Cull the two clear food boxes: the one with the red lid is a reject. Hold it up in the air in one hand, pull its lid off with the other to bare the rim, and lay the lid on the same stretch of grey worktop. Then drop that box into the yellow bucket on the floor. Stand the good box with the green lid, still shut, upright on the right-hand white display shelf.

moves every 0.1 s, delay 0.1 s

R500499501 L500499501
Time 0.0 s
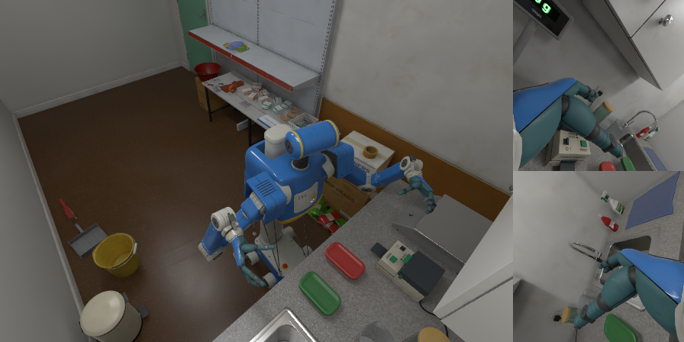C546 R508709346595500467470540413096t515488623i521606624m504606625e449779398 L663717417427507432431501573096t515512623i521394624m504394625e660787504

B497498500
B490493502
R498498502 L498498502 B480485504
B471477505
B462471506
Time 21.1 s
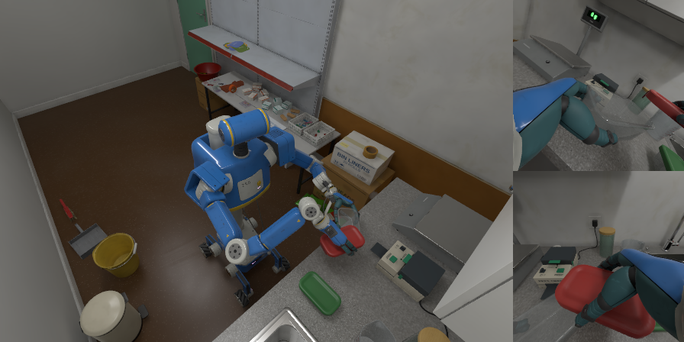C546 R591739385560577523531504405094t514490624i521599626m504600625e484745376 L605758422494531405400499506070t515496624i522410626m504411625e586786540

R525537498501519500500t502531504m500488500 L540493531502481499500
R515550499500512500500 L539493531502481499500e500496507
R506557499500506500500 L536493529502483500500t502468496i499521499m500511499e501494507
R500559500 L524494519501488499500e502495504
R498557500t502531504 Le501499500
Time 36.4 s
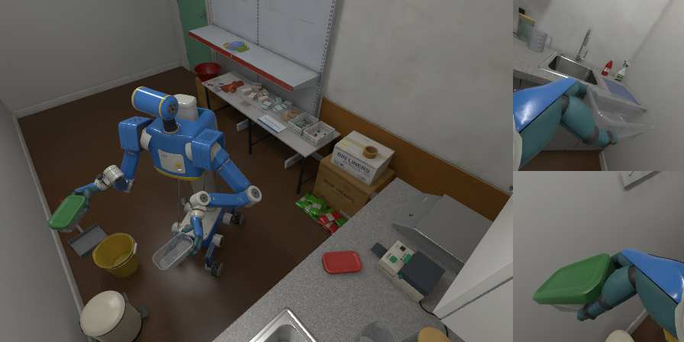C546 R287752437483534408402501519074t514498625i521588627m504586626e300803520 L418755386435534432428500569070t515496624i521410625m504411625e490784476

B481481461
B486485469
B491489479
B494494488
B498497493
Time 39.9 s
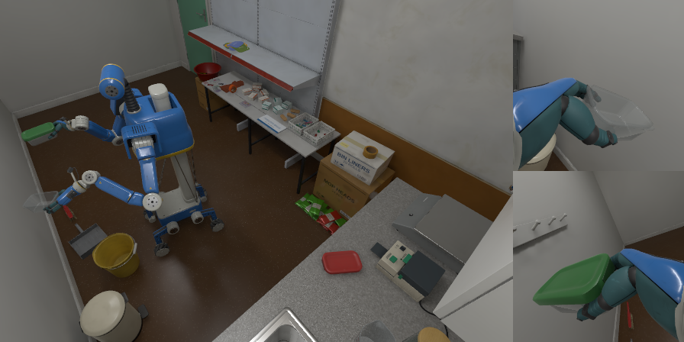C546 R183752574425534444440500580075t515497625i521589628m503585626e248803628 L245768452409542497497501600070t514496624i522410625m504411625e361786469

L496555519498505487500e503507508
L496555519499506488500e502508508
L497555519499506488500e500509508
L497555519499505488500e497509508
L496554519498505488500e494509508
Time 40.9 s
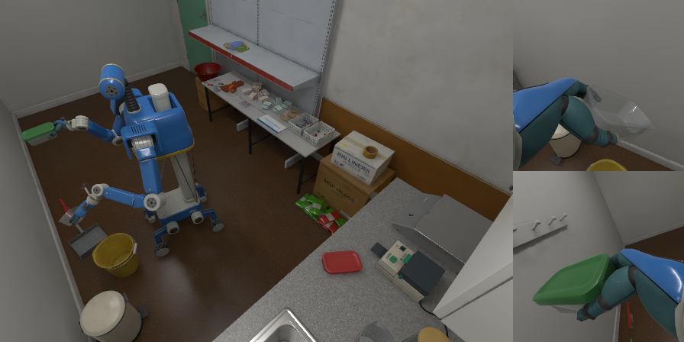C546 R183751574425534444440500580075t515497625i521589628m503585626e248803628 L241823470435575508516503599070t515496624i522410625m504411625e359795477

L497553516499505490500e486511510
L497553515499505490500e485511511
L497552514499504491500e484510512
L497551513499503492500e483510513
L498552511499503493500e483511514
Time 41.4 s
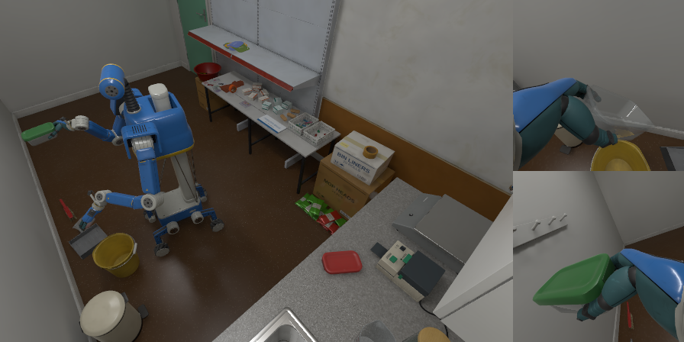C546 R183751574425534444440500580075t515497625i521589628m503585626e248803628 L240852478450586511524501597070t515496624i522410625m504411625e351801484

L499551509499502494500e484511514
L499550508499502495500e483510515
L499548506e483509516
L500547504500501498500e483508517
L501547503e482508517
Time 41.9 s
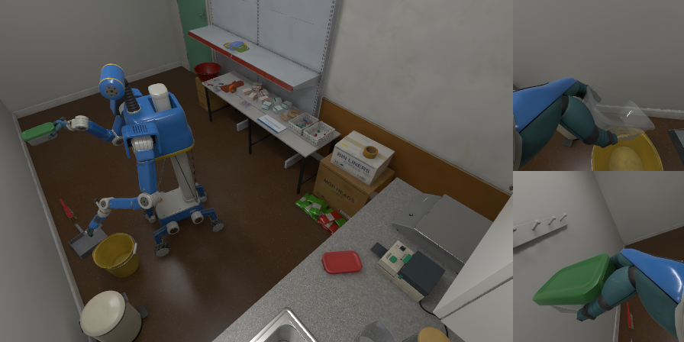C546 R183751574425534444440500580075t515497625i521589628m503585626e248803628 L239875482458590512527500596070t515496624i522410625m504411625e345805490

L500546501
L500547501
L500547500
L501547500
L502544500
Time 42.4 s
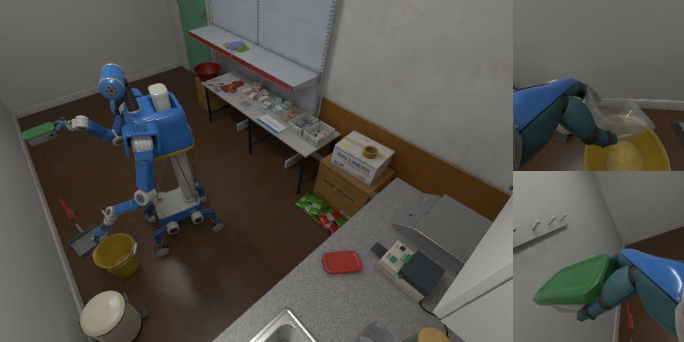C546 R183752574425534444440500580075t515497625i521589628m503585626e248803628 L238899482459590512528500596070t515496624i522410625m504411625e334809499

L502529501
L502511500499500499500
hold
hold
Lt504468496m499511499
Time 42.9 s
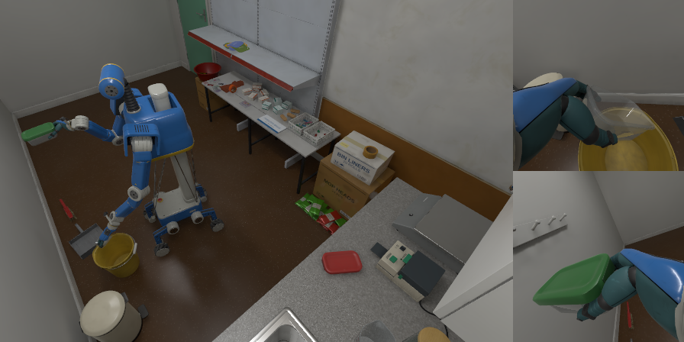C546 R183751574425534444440500580075t515497625i521589628m503585626e248803628 L239911482459591512528500596070t515496624i522410625m504411625e324809506

hold
hold
L501499499
hold
hold
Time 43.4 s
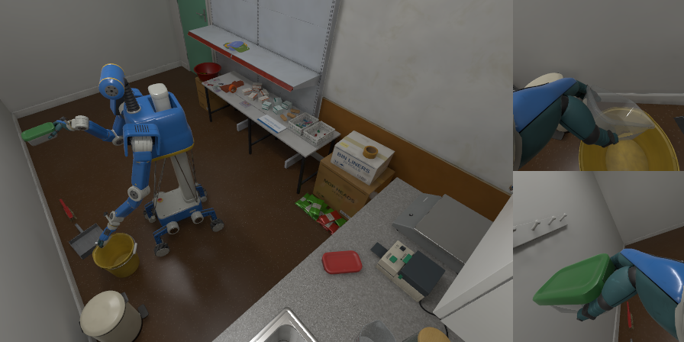C546 R183752574425534444440500580075t515497625i521589628m503585626e248803628 L239911482460591512528500596070t516496624i521410625m503411625e323809506

L500498500
Lt501468496
hold
Lt500484499i500511500m500505499
Lt501500500i500500501m500501500
Lt501502500i500498500m500498500
Rt499524502i499487500m502482497 Lt501504500i500496500m500496500
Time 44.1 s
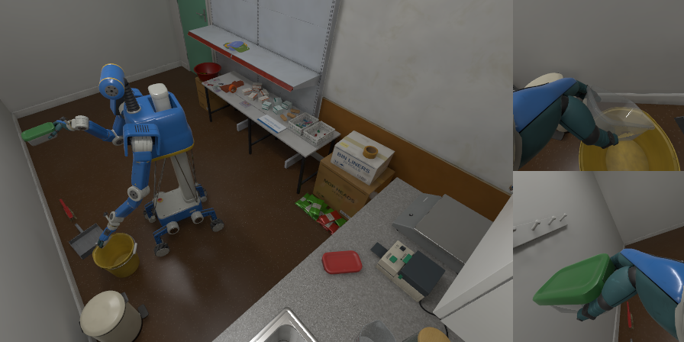C546 R183752574425534444440500580075t515497625i521589628m503585626e248803628 L239911482460591512528500596074t516499624i521409626m503410625e323809506

Lt500510500i500490500m500489500
Lt499516498i500488499m500484500
Ri500490501 Lt499512498i500490498m501487500
Lt499505499
hold
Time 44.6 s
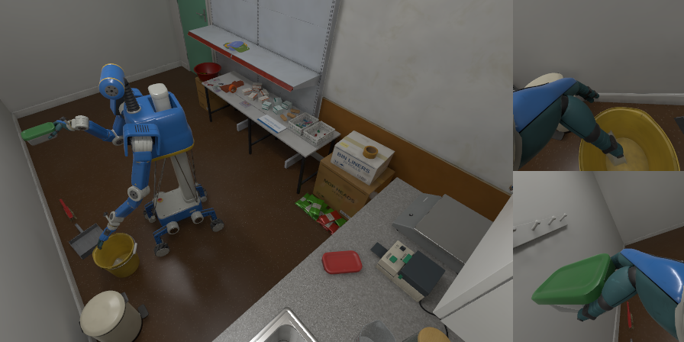C546 R183751574425534444440500580075t514498625i520588628m505585627e248803628 L239911482459591512528500596096t515513623i521397625m504394626e323809506

Rt501524502i499487501
hold
Lt500499500
hold
hold
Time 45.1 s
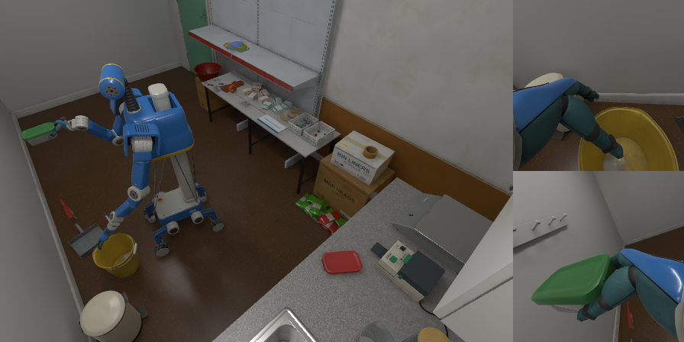C546 R183751574425534444440500580075t514497625i520589628m505585627e248803628 L239911482459591512528500596096t515512623i521398625m504393625e323809506

hold
hold
L502489500
L504472499500500501500e531501481
L508457499501499502500e545500473
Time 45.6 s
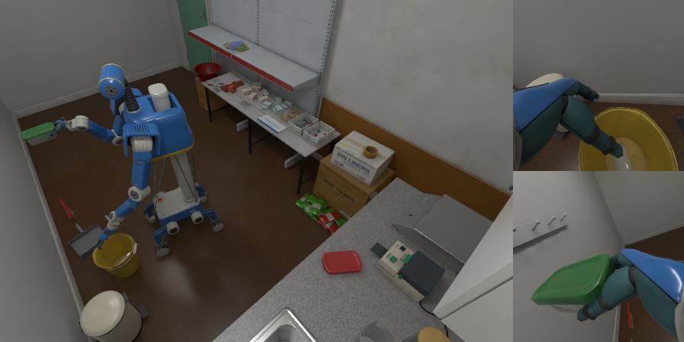C546 R183752574425534444440500580075t514497625i520589628m505585627e248803628 L239909482459591511528500596096t515512623i521398625m504393625e324809506

L519451500501498503500
L532451499501497505500
L543452497501497506500
L547454496502496507500e566487486
L549455497502496508500e564483489
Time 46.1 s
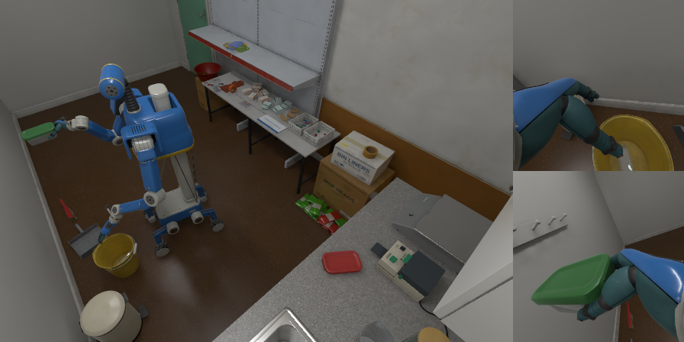C546 R183751574425534444440500580075t514497625i520589628m505585627e248803628 L251887481453588511524500597096t515512623i521398625m504393625e351808496

L548456497502495508500e561480493
L549456497501496508500e560477496
L548457496501495508500e556474499
L549456496501495508500
L548456496502495508500
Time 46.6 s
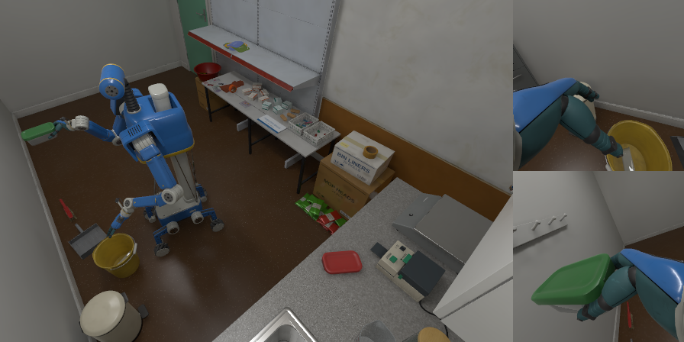C546 R183751574425534444440500580075t514497625i520589628m505585627e248803628 L274867480443581509517500599096t515512623i521398625m504393625e380798492

Rt502525502i500487500m500483497 L548456497502496508500
L546458497501496508500e548460507
L532470498
L516485499500498503500
L503497499
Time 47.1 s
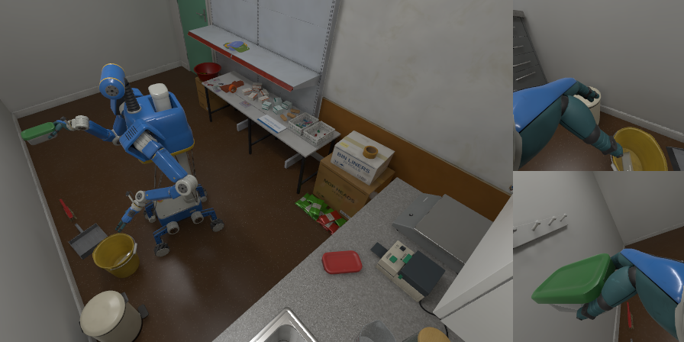C546 R183751574425534444440500580073t516498626i520588628m504585627e248803628 L292849478434575508511500599096t515512623i521398625m504393625e402781495

hold
hold
hold
hold
L501499501
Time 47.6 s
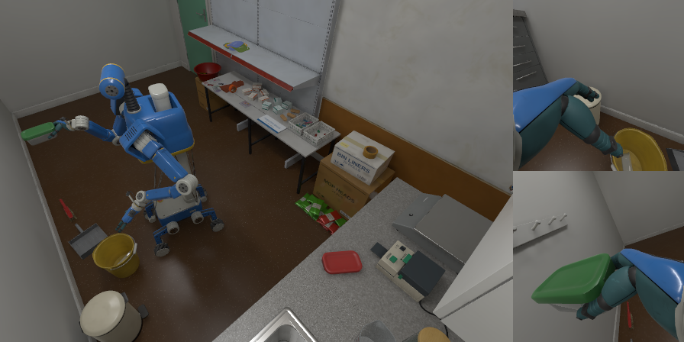C546 R183751574425534444440500580073t516498626i520588628m504585627e248803628 L293849478433574507511500599096t515512623i521397625m504393625e403781495

hold
Rt499524502i500490501m500482497
hold
hold
Ri501487501
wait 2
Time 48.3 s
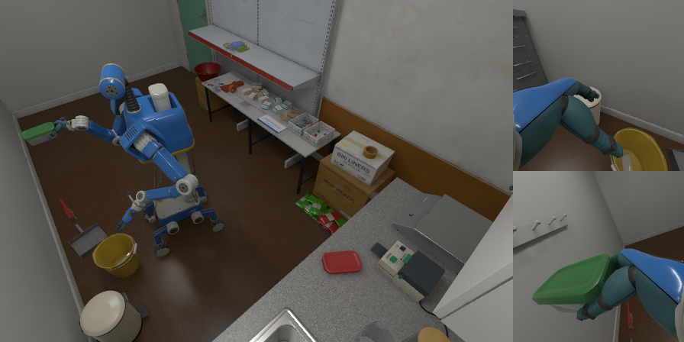C546 R183751574425534444440500580075t515498625i521589628m504585627e248803628 L293849478433574507510500599096t515512623i521397625m504393625e403781495

hold
hold
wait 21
Ri499488500m501483497 B499498497
B495493487
B489486472
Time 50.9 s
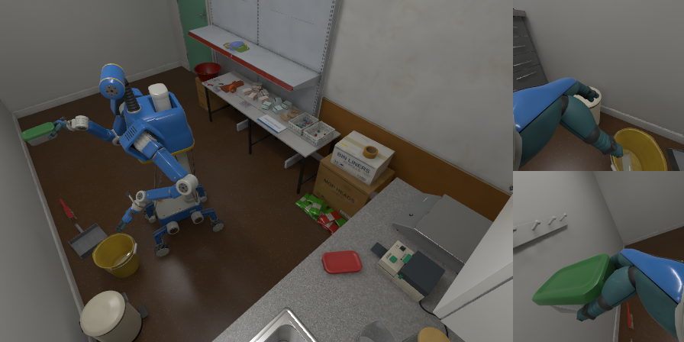C546 R183751574424534444440500580075t515497625i521588628m504585627e248803628 L293849478433574508511500599096t515512623i521396625m504393625e403781495

B482478456
B477471443
B473466434
B470464427
B469464425
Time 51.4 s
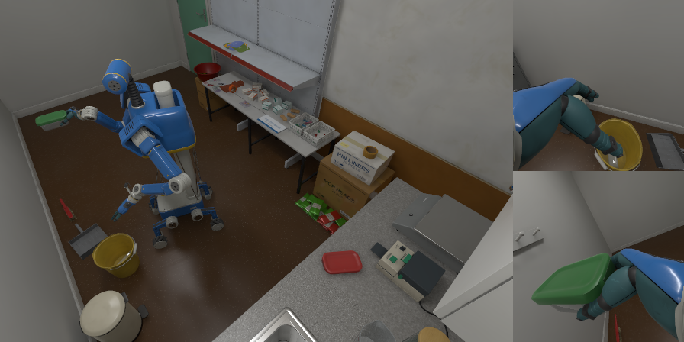C546 R186751614416534457454500589074t515497625i521588628m504585627e260803657 L278849501435574518527500596096t515512623i521396625m504393625e390781500

B471466429
B473468434
B477473444
B483479457
B490487473
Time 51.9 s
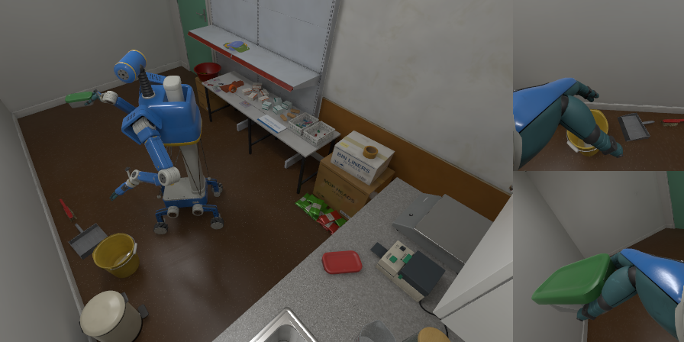C546 R203752671408534478477501597074t515497625i521588628m504585627e284803694 L265849539442574533549500587096t515512623i521396625m504393625e374781511

B496494488
B501498495
B505499494
B507498489
B510496484
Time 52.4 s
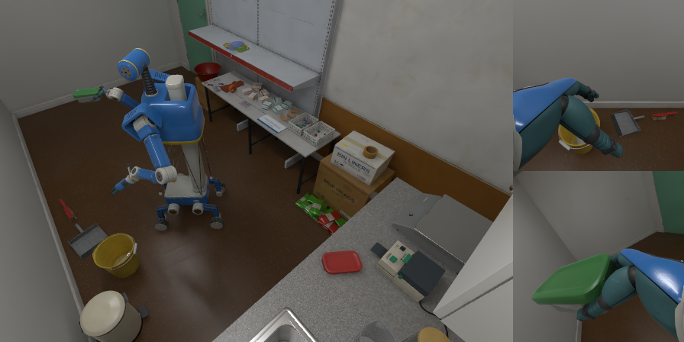C546 R207751682407534483482500598074t515497625i521588628m504585627e290803701 L262849547444574536554500584096t515512623i521396625m504393625e369781513

B512494479
B516492473
B518491469
B521490464
B523489460
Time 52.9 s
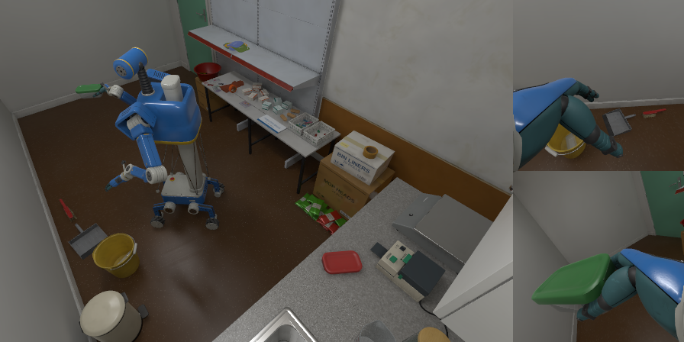C546 R206751697406534491491500600074t515497625i521588628m504585627e289803709 L249849558447574541561500579096t515512623i521396625m504393625e353781515

B525488456
B528487451
B531485447
B533484443
B535483440
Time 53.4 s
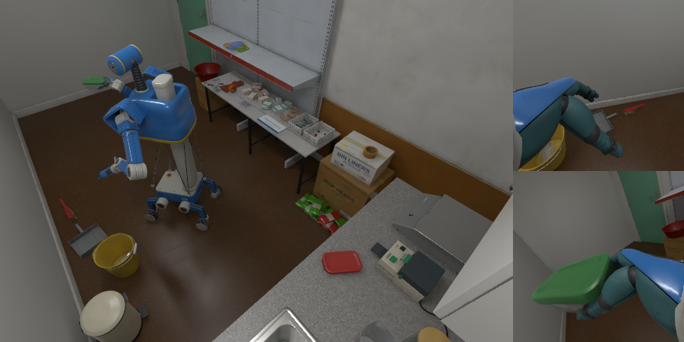C546 R206751729406534508509500600074t515497625i521588628m504585627e291803728 L223849584455574550574500567096t515512623i521396625m504393625e313781525

B536482436
B539480432
B540479429
B542478425
B543478424
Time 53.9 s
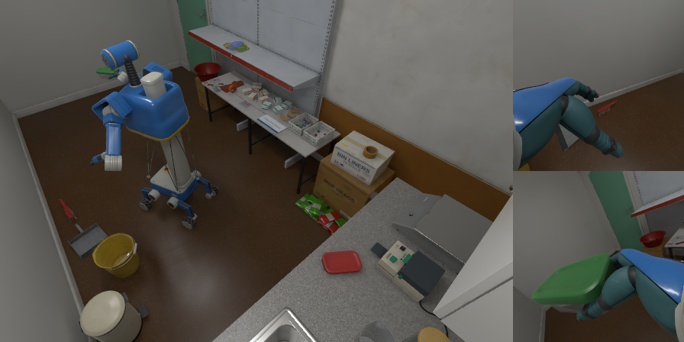C546 R214751766410534528530500595074t515497625i521588628m504585627e296803745 L200849621467574558587500550096t515512623i521396625m504393625e279781542

B545477421
B547476418
B547475416
B549474413
B550474412
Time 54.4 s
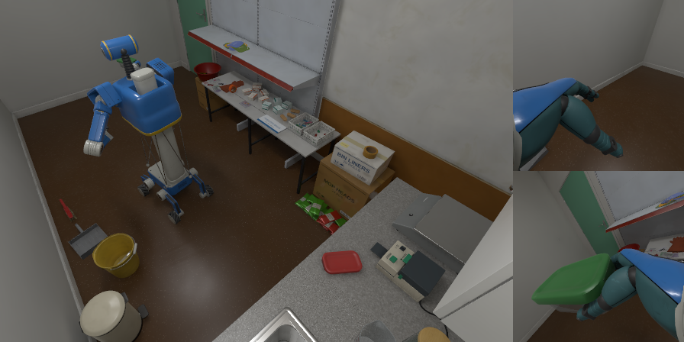C546 R236751811422534552556500583074t515497625i521588628m504585627e309803768 L182849676485574565597500523096t515512623i521396625m504393625e235781578

B550474411
B550473411
B551472409
B552473409
B551473409
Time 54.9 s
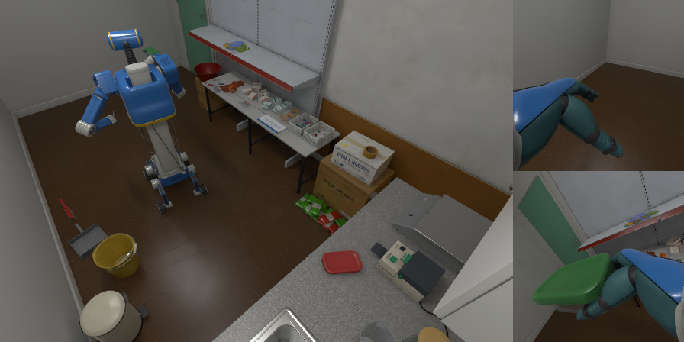C546 R275751852442534575579500561074t515497625i521588628m504585627e331803788 L181849741506574567600500491096t515512623i521396625m504393625e200781631

B552473408
B552472407
B552473409
B551472410
B551473409
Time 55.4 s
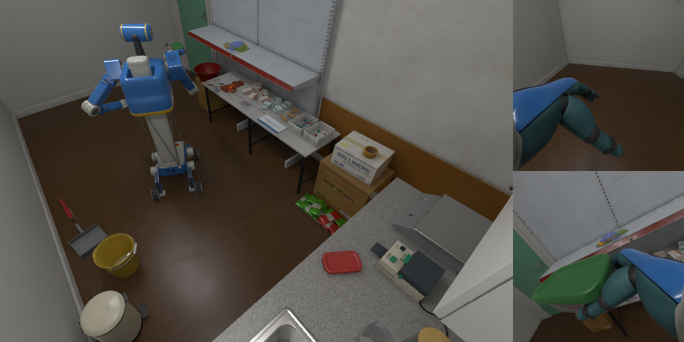C546 R327751880470534589595500532074t515497625i521588628m504585627e359803800 L202849805528574561591500459096t515512623i521396625m504393625e184781694

B549473411
B549474413
B548475415
B548476416
B547476418
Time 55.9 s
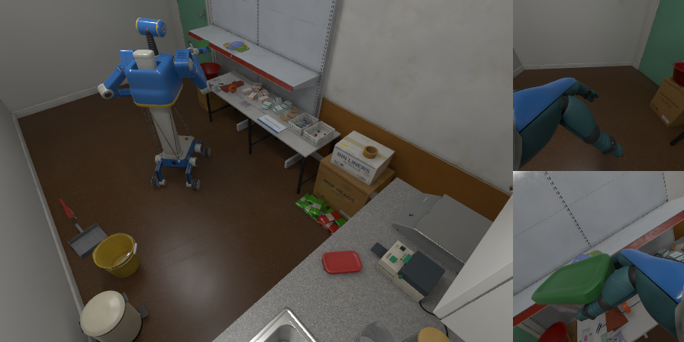C546 R382751888499534594600500501074t515497625i521588628m504585627e388803803 L240849856545574549574500433096t515512623i521396625m504393625e189781757

B545476421
B543477423
B542478426
B540480429
B538481433
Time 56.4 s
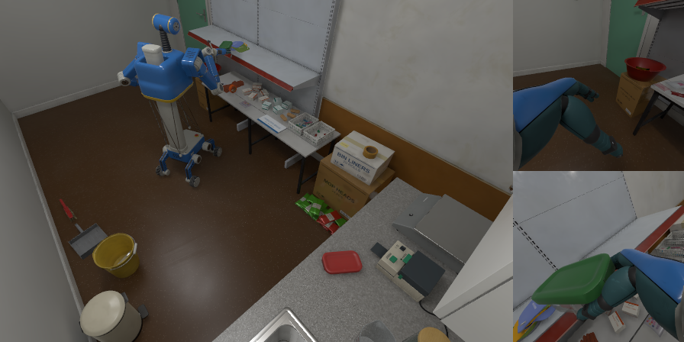C546 R436752880527534590596500471074t515497625i521588628m504585627e418803796 L291849892558574533550500414096t515512623i521396625m504393625e215781817

B536482436
B534483440
B533484443
B530485448
B528487452
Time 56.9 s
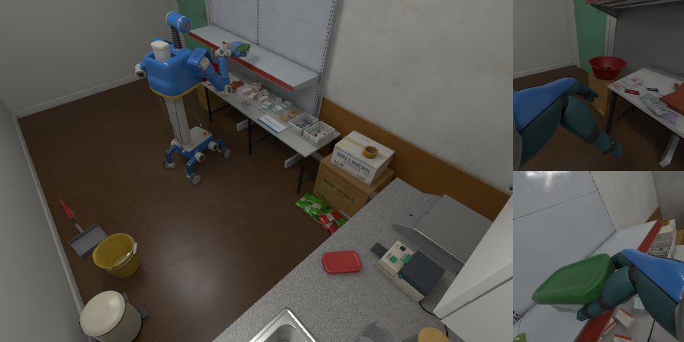C546 R469751866545534583588500452074t515497625i521588628m504585627e432803789 L329849907564574521532500405096t515512623i521396625m504393625e236781845

B526488455
B523489460
B520490466
B517492470
B515493474
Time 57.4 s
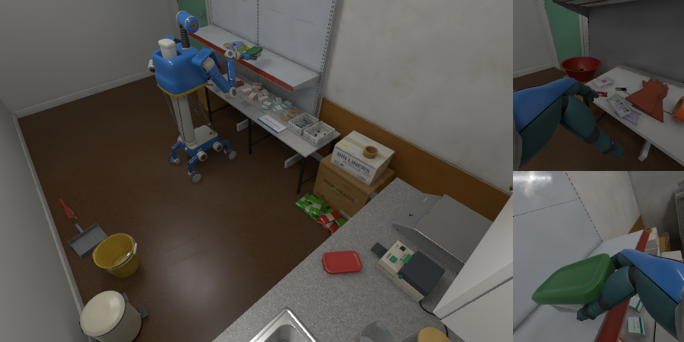C546 R492752851557534575579500439074t515497625i521588628m504585627e443803780 L360849913566574511517500401096t515512623i521396625m504393625e258781866

B512495479
B509496484
B506497489
B504498493
hold
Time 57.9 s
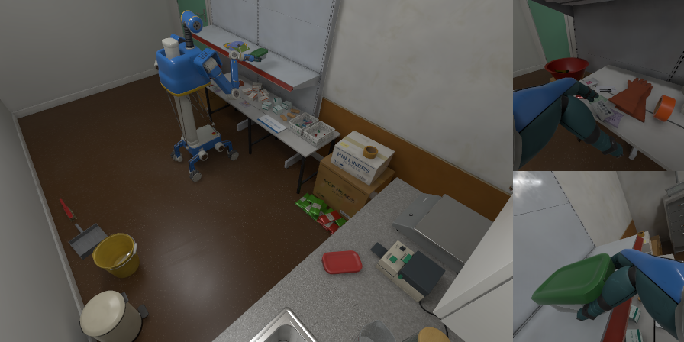C546 R501752842562534571575500434074t515497625i521588628m504585627e448803776 L374849914567574506510500401096t515512623i521396625m504393625e269781874

hold
hold
hold
hold
hold
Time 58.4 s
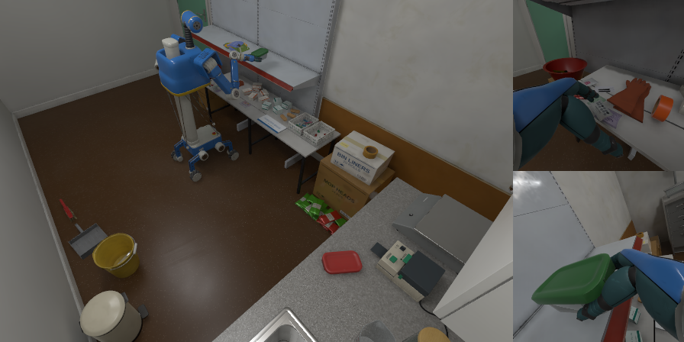C546 R501751842563534570575500433074t515497625i521588628m504585627e448803776 L375849914567574506510500400096t515512623i521396625m504393625e270781875

hold
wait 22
R516503510500504500500
R532507521500507499500
R544510529500509499500e512489522
R544511529500509499500e513487522
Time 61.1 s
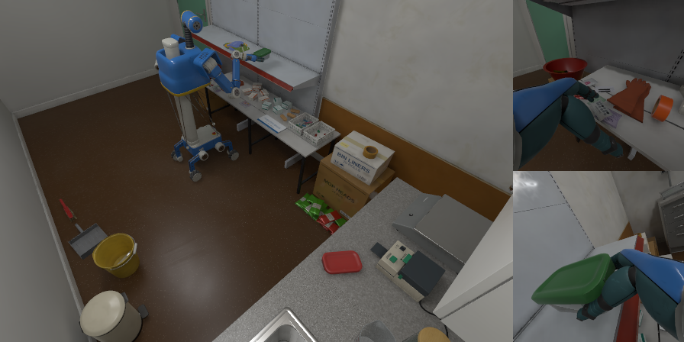C546 R509753847567534567571500429074t515497625i521588628m504585627e449802779 L375849914567574506510500400096t515512623i521396625m504393625e270781875

R540513526500509499500t501525502i501490501m500482497e511488520
R533518521501508499500e505492516
R521524513
R509527505
R502519500
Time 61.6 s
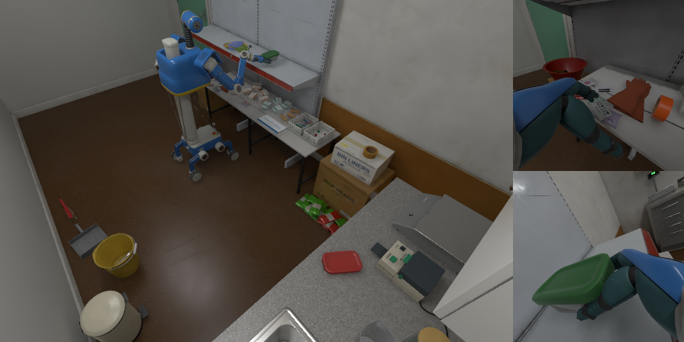C546 R526764857574533558562500421074t515498625i521589628m504585627e452798786 L375849914567574506510500400096t515512623i521396625m504393625e270781875

hold
hold
R499499499
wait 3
R500499498
R500501498
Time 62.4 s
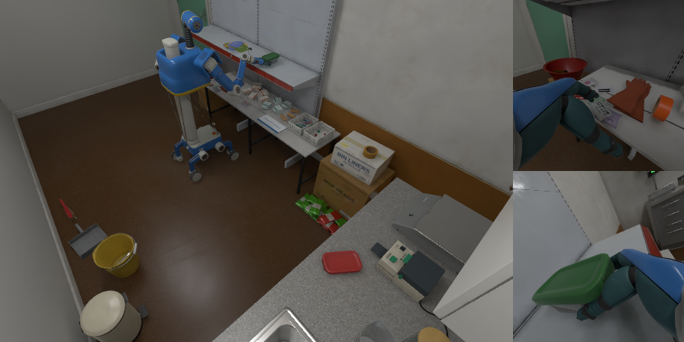C546 R525767857574533559562500422074t515498625i521589628m504585627e451799785 L375849914567574506510500400096t515512623i521396625m504393625e270781875

R500503498
R499505499
R499505499
R499505499
R500505498
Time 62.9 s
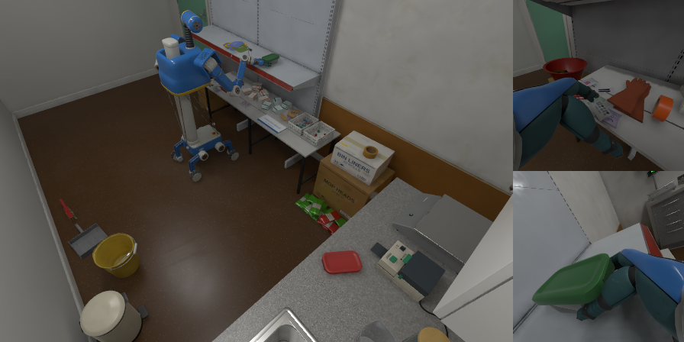C546 R525769857574533559562500422074t515498625i521589628m504585627e450800785 L375849914567574506510500400096t515512623i521396625m504393625e270781875

R500505499
R500498499
hold
hold
Ri499488501
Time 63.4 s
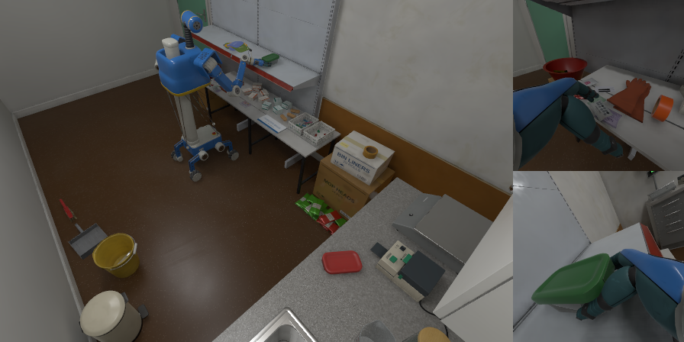C546 R525769857574533558562499422074t516498625i522589628m504585627e449800785 L375849914567574506510500400096t515512623i521396625m504393625e270781875

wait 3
Rt499522502i500488500m500485497
Rt500510501i500494500m500493499
Rt500499500i500501500m500501500
Rt500498500i500504500m500503500
Rt500496500i500506500m500504500
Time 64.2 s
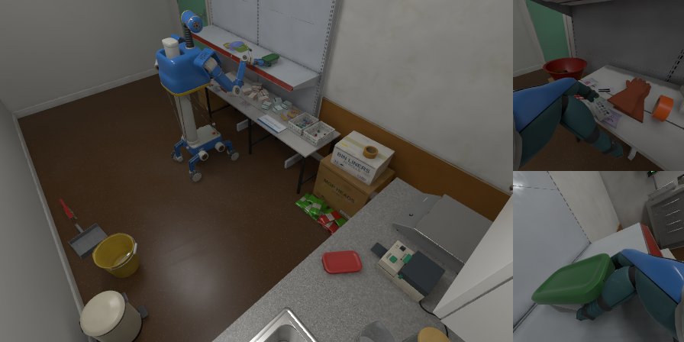C546 R525769857574533559562500422076t516497625i521589628m504586627e449800785 L375849914567574506510500400096t515512623i521396625m504393625e270781875

Rt500491496i500517494m500521499
Rt500484492i500522491m500526496
Rt500487493m500519496
Rt500496499i500506498m500507497
Rt500503502i500497502
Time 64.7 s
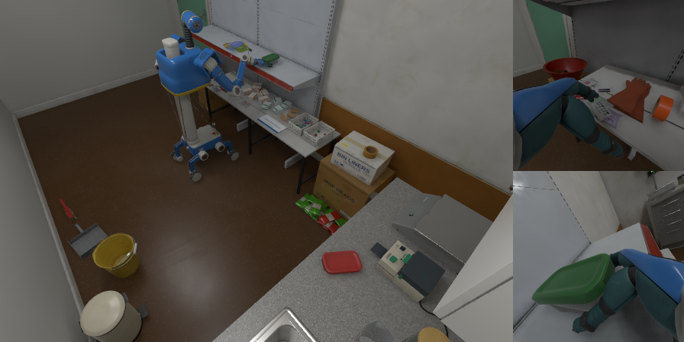C546 R525769857574533559562500422096t515481619i521613620m504611624e449800785 L375849914567574506510500400096t515512623i521396625m504393625e270781875

hold
hold
hold
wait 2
R494498493
R485498486
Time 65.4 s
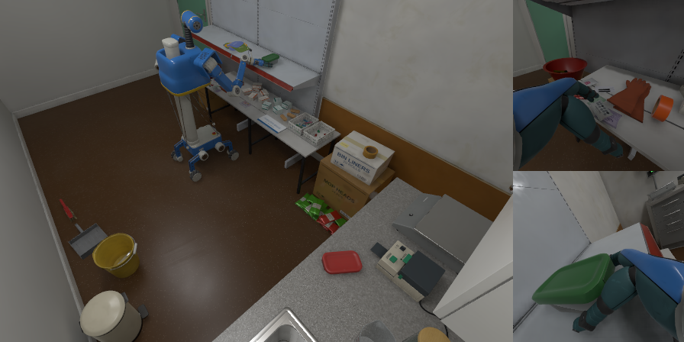C546 R525769857574533559562500422096t515484621i521610622m504611623e449800785 L375849914567574506510500400096t515512623i521396625m504393625e270781875

R477497480
R474495478e490509485
R472491476e491507485
R470488474e491507485
R468483472e491506488
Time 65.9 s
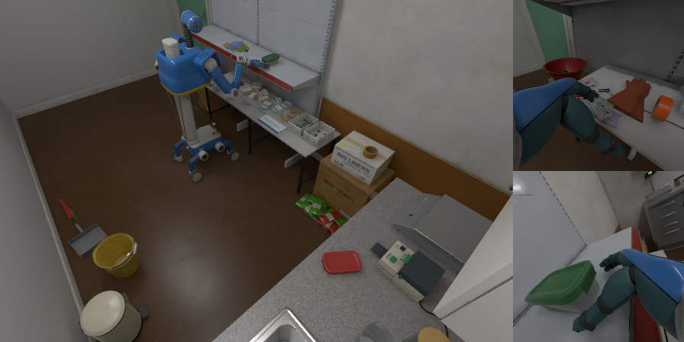C546 R516768849574533559562500422096t515484621i521610622m504611623e445804779 L375849914567574506510500400096t515512623i521396625m504393625e270781875

R467478471e494504491
R475481478
R487489488
R497497497499501500500
hold
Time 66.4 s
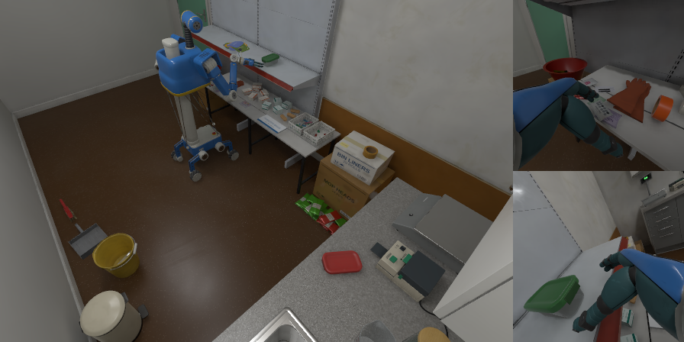C546 R503760839574533559562500422096t515484621i521610622m504611623e442806774 L375849914567574506510500400096t515512623i521396625m504393625e270781875

hold
hold
hold
hold
hold
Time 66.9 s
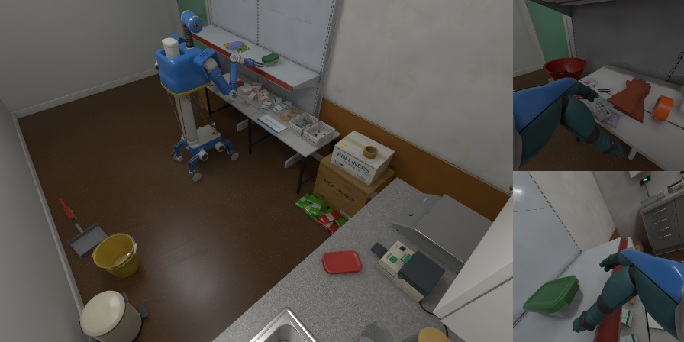C546 R503760839575533558562499421096t515484621i521610622m504611623e442806775 L375849914567574506510500400096t515512623i521396625m504393625e270781875

hold
hold
hold
hold
hold
